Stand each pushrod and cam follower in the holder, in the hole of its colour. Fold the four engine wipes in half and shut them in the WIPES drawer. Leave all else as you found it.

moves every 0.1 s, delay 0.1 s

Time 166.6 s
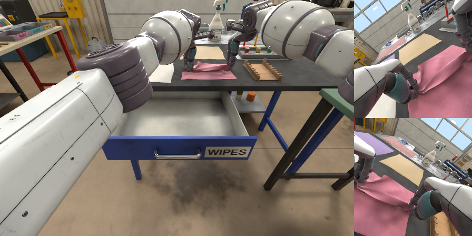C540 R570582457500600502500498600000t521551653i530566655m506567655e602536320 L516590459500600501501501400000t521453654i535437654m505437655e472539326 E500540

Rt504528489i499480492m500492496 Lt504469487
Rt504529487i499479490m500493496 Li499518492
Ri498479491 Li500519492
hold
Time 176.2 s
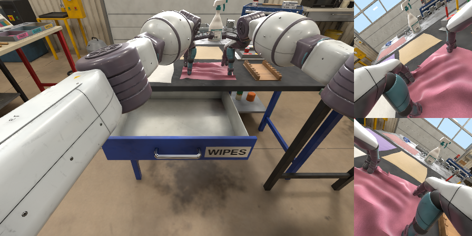C540 R567590459500600501499499600110t521495653i529622656m506628654e596541322 L516590459500600501501501400070t522489653i529401654m506395654e472540326 E500540

R501502500t500508501i500498500m500496500 L500500500t500492500i500505500m500503500
R501500500t501518503i500491502m500493501 L500498500t501482499i500511499m500507499
R500496500t501530502i500484502m500489501 L500494501t501472497i500518498m500511499
R500493500t501529500i500484501m500489501 L500491501t502471495i500519496m500512498
R501489499 L501489500t501477495i500517497m500512499
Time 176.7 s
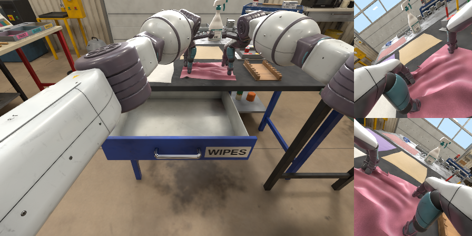C540 R567590459500600500500500600086t522510655i529612658m506621655e596540322 L515589459500600500501500400046t522473652i529411654m506402654e472539326 E500540

R501487499t501513497i500492497m500492499 L500488499t501484496i500514497m500512499
R500488498t499497499i501519497m500500499 L500488498t500490497i500510498m500510499
R499494498t499498499i501520497m500498499 Lt498517506i500489504m500497502
Rt499499500i500515498m500496500 Lt498518506i500486505m500497502
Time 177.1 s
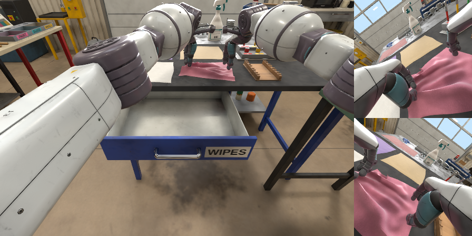C540 R567585459500600500500500600055t523531653i529602657m506611654e596538322 L516584459500600501501501400005t524449647i529431650m506416652e472537326 E500540

Rt500501500i500499498m500491500 L500501500m500500502
Rt500501500i500492499m500489500
Rt500501500i500490500m500489500
Rt500501500i500490500m500489500
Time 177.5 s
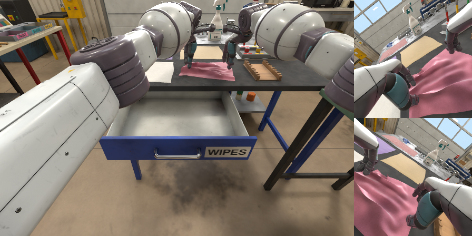C540 R567584459500600500500500600060t522529653i530614655m506604654e597538321 L516584459500600500500500400030t522466653i529417655m506416654e471537326 E500540

Rt499500500i500489500m500489500
Rt499500500i500489500m500489500
Ri500489500m500489500
Rt500501500i500489500m500495500 L500500500
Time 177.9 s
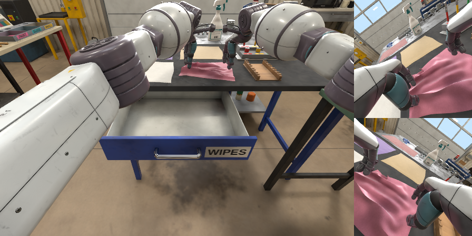C540 R567584459500600500500500600046t521529653i530601655m506591654e597538322 L515584459500600500501500400030t522467653i529417655m506417654e471537326 E500540

Rt500502500i500489500m500496500
Ri500489500
Rt500503500i500495500
Rt501502500m500499500
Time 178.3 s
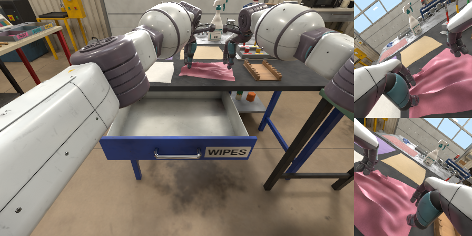C540 R567584459500600500500500600035t521531653i530587655m506584654e597538322 L515584459500600500501500400030t522467653i529417655m506417654e471537326 E500540

Rt501512497i500493498m500495499
R500500499t501500500i500499500m499500500
R500499496500501500500t500505499i500495499m500498499 L499500498
R499498492500502500500t500495502i500502501m500502501 L498499497500501500500
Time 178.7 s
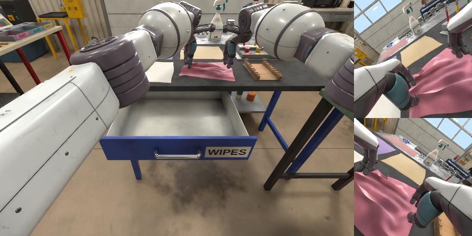C540 R567584458500600500500500600023t522538652i530581654m506581654e597538322 L515584459500600500501500400030t522467653i529417655m506417654e471537326 E500540

R498497488500503500500 L496499496500502500500
R498497483500504500500 L497500494500502500500
R499497480500505500500m500501500 L496501493500502500500
R497499480500505501500t500499500 L496502492500502499500e474502503
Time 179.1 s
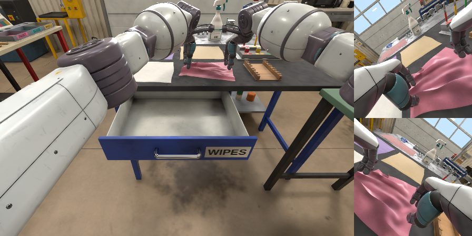C540 R566583453501600501504499600029t522533654i530583655m506583655e604537318 L514584457500600501499501400030t522467653i529417655m506417654e463538328 E500540

R497501480499505501500 L496503493500502499500
R497504480499505500500 L495505494499502500500
R498506481499505500500e516498490 L496506494499502500500
R498508484499504500500 L497506494
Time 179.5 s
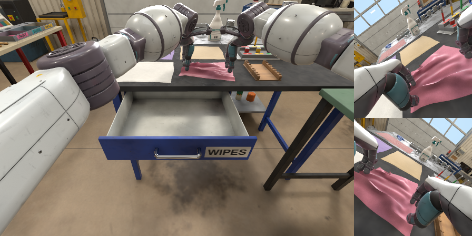C540 R565584443500600501513499599030t522533654i530583655m506583655e615537313 L512586454500600501495501400030t522467653i529417655m506417654e452540328 E500540

R499507489499503500500 L497505495500501499500
R499507494 L498504497
R500505497 L498503499499501500500
R500503499
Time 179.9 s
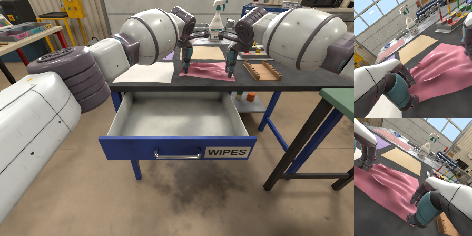C540 R565587439500600501517499599030t522532654i530583655m506583655e618538312 L511587452500600501494501400030t522467653i529417655m506417654e448542328 E500540

L501500500500500500500
hold
hold
hold
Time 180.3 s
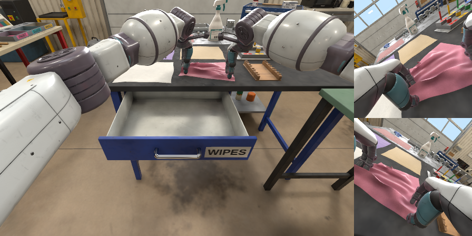C540 R565588439500600500517500599030t522532654i530583655m506583655e618538312 L511588452500600501493501400030t522467653i529417655m506417654e448542328 E500540

R500502500 L500502500
R500504500 L500503500
R500505501 L500504501
R500504501 L500504501
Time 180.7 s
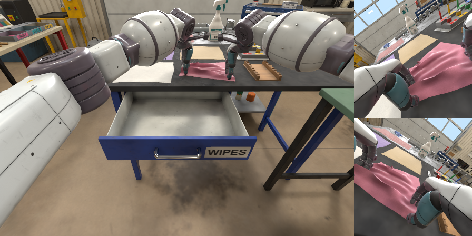C540 R565589439500600500517500599030t522532654i530583655m506583655e618539312 L511589452500600501493501400030t522467653i529417655m506417654e448543328 E500540

R500504501 L500504500
R500504500 L499504500
R500502500
L500501501
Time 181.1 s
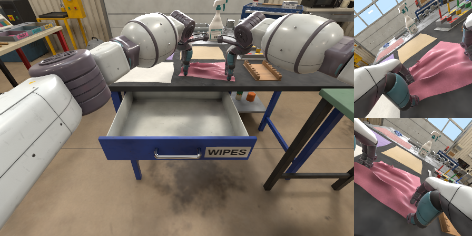C540 R564590439500600500517500599030t521533653i530583655m506583655e617540312 L511590452500600501493501400030t522467653i529417655m506417654e448543328 E500540

hold
hold
Rt500503500i500498500m500498500 Lt500499500i500503500m500501500
R500501500t500506500i500495500m500495500 L500501500t500495500i500506500m500505500
R500502500m500495500 L500502500
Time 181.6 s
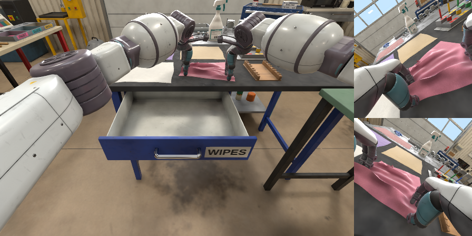C540 R565590439500600500517500599029t521534654i530582655m506583655e617540312 L511590452500600501493501400029t522467653i529418655m506417654e448544328 E500540

Rt500506500i500495500m500495500 Li500506500m500505500
R501503501t500506500i500495500m500495500 L500503501t500495500i500506500m500505500
Rt500506499i500495500m500495500 L500503501i500506500m500505500
Rt500503499i500495500m500495500 Lt500495500i500507499m500505500
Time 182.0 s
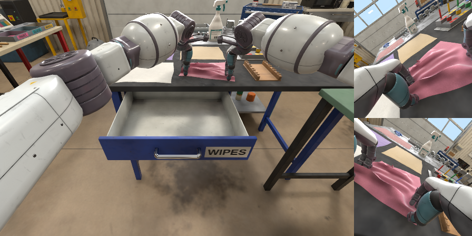C540 R564590439500600500517500599020t522537654i530576655m506577655e617540312 L511590452500600501493501400020t522464653i529423655m506423654e448544329 E500540

Ri500494500m500494500 Lt500494500i500507500m500505500
Ri500494500m500494500 Lt500494500i500506500m500505500
Ri500494500m500494500 Lt500498499i500506500m500505500
Ri500493500m500494500 Li500507499m500505500
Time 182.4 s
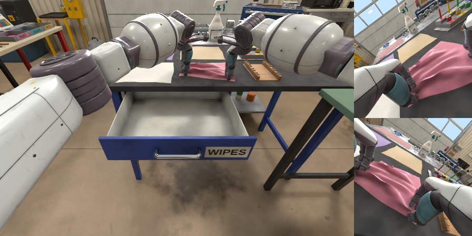C540 R565590439500600500517500599012t522539653i530571655m506570655e617540312 L511590452500600500493500400011t521462654i529431655m506429654e448544329 E500540

R500504500500501500500i500493499m500494499 Li500507499m500505500
Ri500497498m500494499 Lm500505500
Rt500506499i500491497m500498499 Lm500505500
R499503500t501517495i499486495m500496498 Lt500496500m500500499
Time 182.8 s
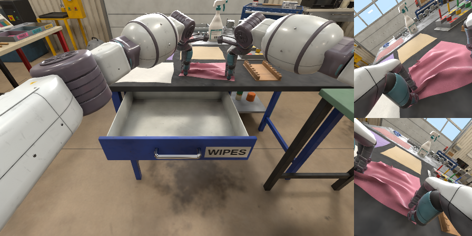C540 R565590440500600501518499598004t522540653i530567655m506563654e617540312 L511590452500600500493500400005t521462653i529439655m506436655e448544329 E500540

Rt503526491i499481493m501494496 Lt501485497i500508497m500503498
Rt503529489i499481492m501492495 Lt502475492i499515493m500506496
Rm501492496 Lt503468488i499520491m500509496
hold
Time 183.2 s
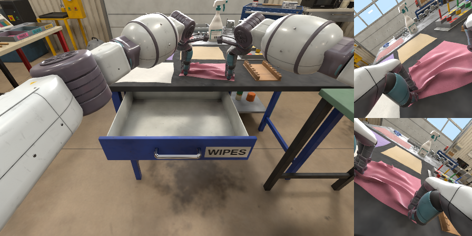C540 R564591439500600500517500598000t521542653i530561654m506562653e617540312 L511590452500600500493500400000t521459653i529440654m506438653e448544329 E500540

R501503501t504529489i500481491m500492496 L499503501
Rt504530489m500491496 L499503501t504469488m501507497
Ri500480491
hold
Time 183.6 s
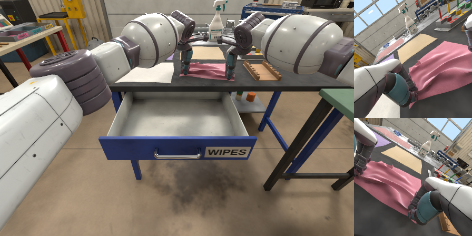C540 R565591439500600500517500598000t521542653i530561654m505561653e617540312 L511590452500600501493501400000t521459653i529440654m505440653e448544329 E500540

Lt504468488m501507496
Rt503531488m502492496
hold
hold
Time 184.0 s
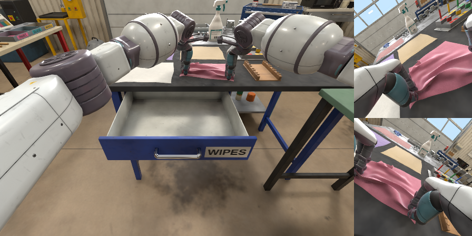C540 R565590439500600500517500598000t522543653i531561655m506560653e617540312 L511590452500600501493501400000t521459653i529440654m505441653e448544329 E500540

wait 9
R500502501 L500502500
R500500501 L500500500
R499497501 L500497499
R499493501 L500494497
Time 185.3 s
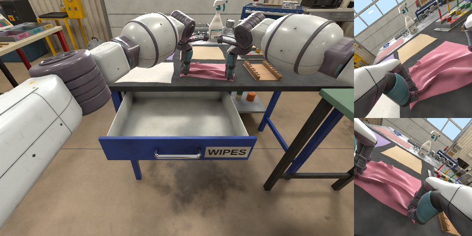C540 R565590439500600500517500598000t522543653i531561655m507560654e617540312 L511590452500600501493501400000t521459653i529440654m505441653e448543328 E500540

R499489500500499500500 L501490496m501505498
R500487500500498500500 L501488496
R500488500 L501488496
R500489500500498500500 L500489496500499500500m501505498
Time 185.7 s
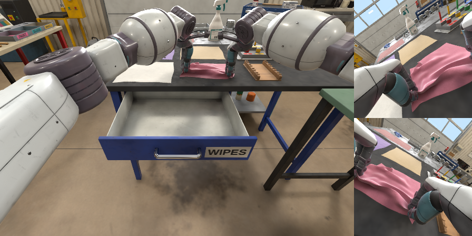C540 R564586439500600500516500599000t523544653i531562655m507559653e617538312 L512586451500600501493501400000t522457653i529440654m506443652e446542328 E500540

R500489499 L500489496
R501489499500498500500 L500489496
R500490500500498500500 L500491497499500500500
R500492500m500492496 L499493498
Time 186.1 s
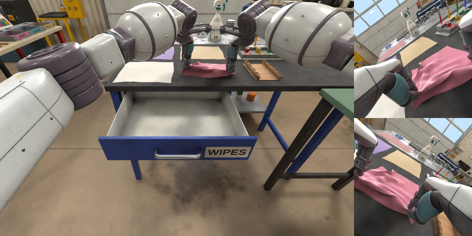C540 R564581439500600500513500599000t523544653i531562655m507559653e618536312 L512581449500600501494501400000t522458653i529440654m507443652e444540328 E500540

R500495500500499500500 L500496498
R500497500 L500497499500499500500
hold
hold
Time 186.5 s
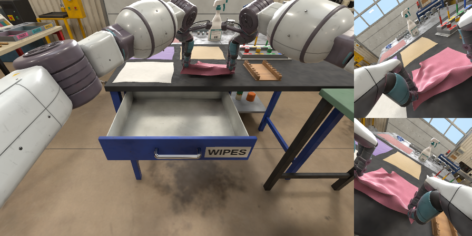C540 R565579439500600500512500599000t523544653i531562655m506559653e618536311 L512579448500600500495500400000t522457653i529440654m507443652e444539328 E500540

hold
hold
R500497499 L500497498
R500492499501499500500 L499493496
R501484498501497500500e504491497 L499485492501499500500
